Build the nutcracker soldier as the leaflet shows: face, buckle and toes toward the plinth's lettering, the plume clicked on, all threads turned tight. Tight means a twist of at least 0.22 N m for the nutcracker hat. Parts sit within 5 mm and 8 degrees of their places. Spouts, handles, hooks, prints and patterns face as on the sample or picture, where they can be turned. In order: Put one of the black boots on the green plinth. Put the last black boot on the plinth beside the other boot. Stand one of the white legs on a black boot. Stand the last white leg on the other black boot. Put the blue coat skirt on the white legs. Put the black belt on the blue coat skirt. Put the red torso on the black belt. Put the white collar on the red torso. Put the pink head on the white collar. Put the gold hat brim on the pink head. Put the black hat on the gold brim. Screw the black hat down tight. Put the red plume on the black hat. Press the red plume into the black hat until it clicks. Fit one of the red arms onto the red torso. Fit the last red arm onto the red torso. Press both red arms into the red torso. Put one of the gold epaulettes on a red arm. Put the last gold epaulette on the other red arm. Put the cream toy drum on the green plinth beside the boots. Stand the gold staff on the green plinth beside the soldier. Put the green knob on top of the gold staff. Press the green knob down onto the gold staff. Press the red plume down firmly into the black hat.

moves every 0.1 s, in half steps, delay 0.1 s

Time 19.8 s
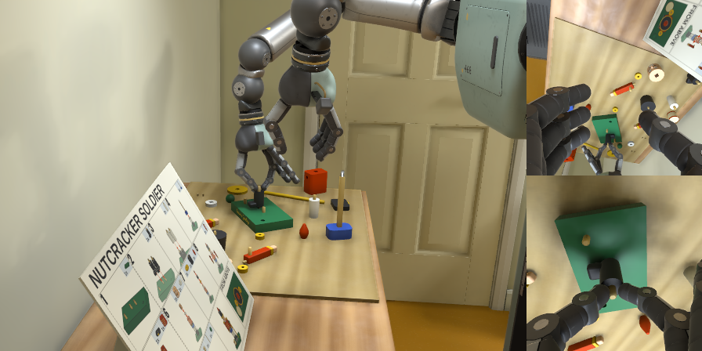C519 R498631604513598484594493534007t500487644i523584643m500511647r477587641e540524657 L516578505496597524401500483045t500533645i523470646m500470646r477470646e577495441

R504520501
hold
hold
hold
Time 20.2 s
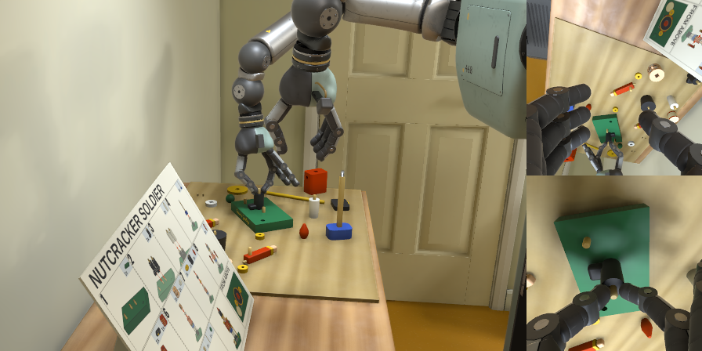C519 R498632604513598484594493534007t500488644i523584643m500512647r477587641e540525657 L516578505496597524401500483045t500533645i523470646m500470646r477470646e577495441

R504514501
R504512501i500505497
R504506501t500508497i500508495m500483492r500504497
R504502501t500500499i500513491m500495497r500507495e498496495
R502498501t500495501i500515488m500503499r500513490
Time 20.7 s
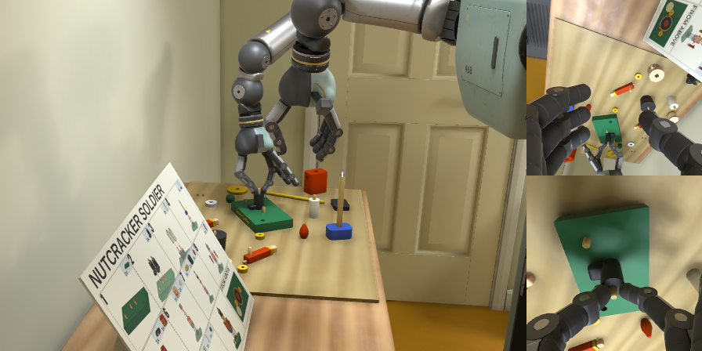C519 R498632604513598484594493534007t500488644i523588641m500512647r477588640e540525657 L516578505496597524401500483045t500533645i523470646m500470646r477470646e577495441

R502494501t500494501m500505499r500513490
R502492501t500493502i500508493m500505500
R502492501
R503484499t500498501m500501501
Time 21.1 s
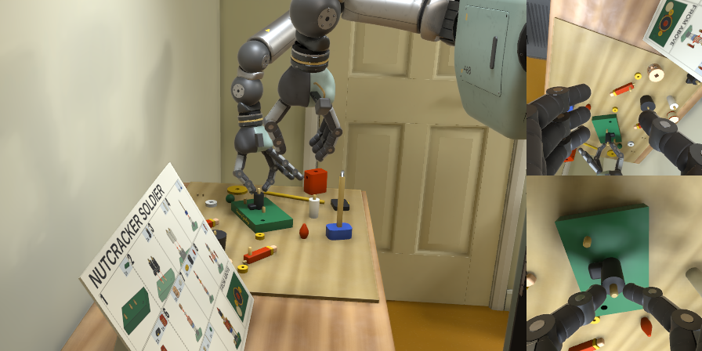C519 R497632604513598484594493534016t500483645i523597634m500516646r477602630e540524656 L516578505496597524401500483045t500533645i523470646m500470646r477470646e577495441

R500476496499502502500t500498500i500503498m500502500
R492466482499508504500t500495500i500503498m500505500
R484462465499514504500i500504496
R474468446498522506500
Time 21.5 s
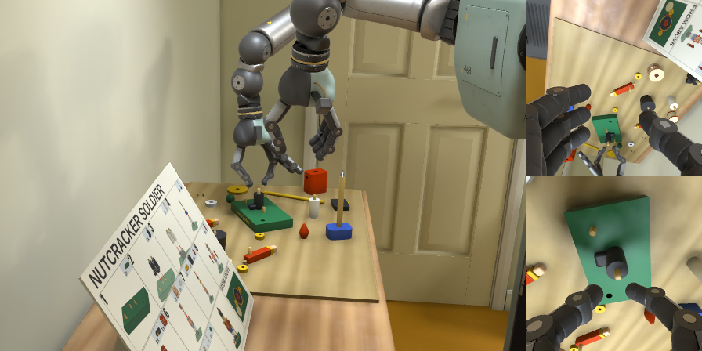C519 R496626601511598483595495530023t500479645i523601631m500519646r477602629e541522657 L516578505496597524401500483045t500533645i523470646m500470646r477470646e577495441

R465478432496528509500
R459494421494532509500i500504496
R456504417493534508500i500504496
R455508413490534509500
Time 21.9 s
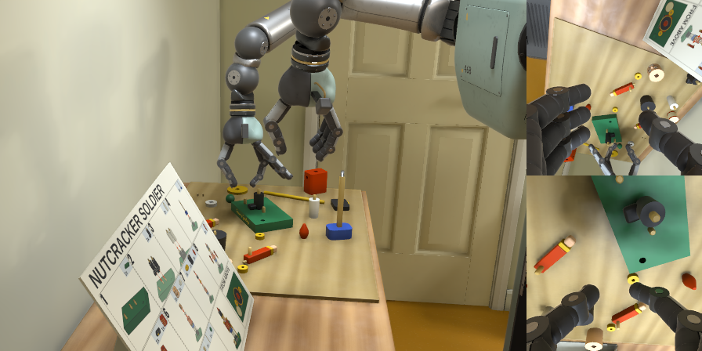C519 R487623585501598478600501509028t500477645i523599632m500522647r477602629e538522651 L516578505496597524401500483045t500533645i523470646m500470646r477470646e577495441

R455508415490534509500e480524449
R453510412490536509500
R453510412488534508500
R455512415486532507500
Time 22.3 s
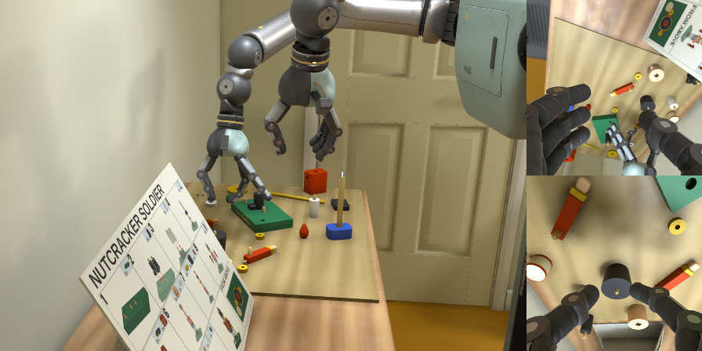C519 R477625567489596473598506483028t500476645i523600632m500522647r477602629e533528639 L516578505496597524401500483045t500533645i523470646m500470646r477470646e577495441

R455510415486534507500
R456510417486532507500
R458510418486532507500 L504498501
R458510418484530507500
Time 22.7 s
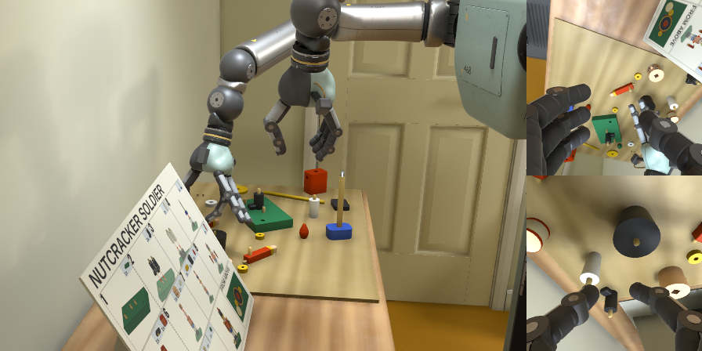C519 R466628548478592467591507459028t500476645i523599632m500522647r477602629e531536625 L516578505496597524401500483045t500533645i523470646m500470646r477470646e577495441

R457510420483530506500
R459510425483528506500
R463508431483526504500
R469506442486522503500
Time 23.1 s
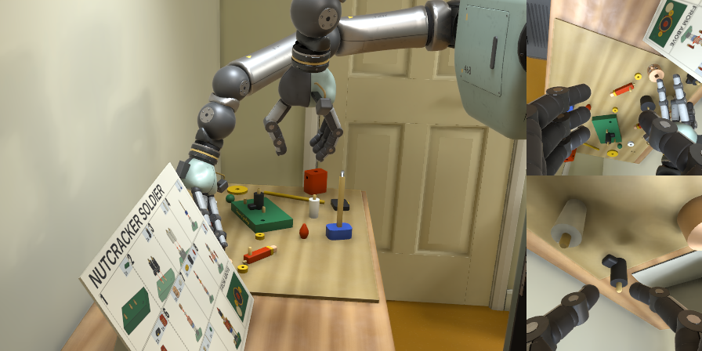C519 R456630530467587463579504439028t500476645i523599632m500522647r477602629e531544610 L516578505496597524401500483045t500533645i523470646m500470646r477470646e577495441

R479502457490516504500
R486500475494510504500
R494500489497504503500
R499498497497502501500
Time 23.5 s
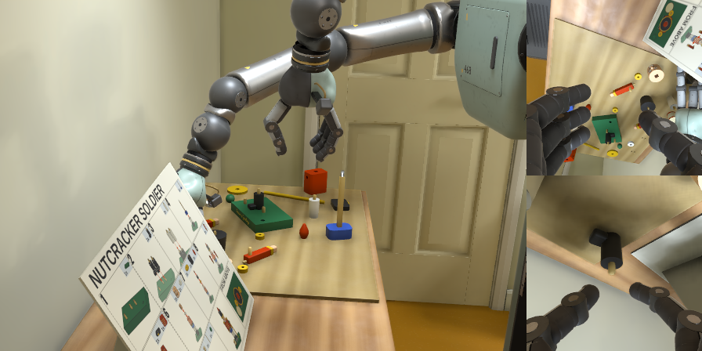C519 R451631521462584461572501431028t500476645i523599632m500522647r477602629e534548598 L516578504496597524401500483045t500533645i523470646m500470646r477470646e577495441

hold
hold
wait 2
R505498504
R507498505
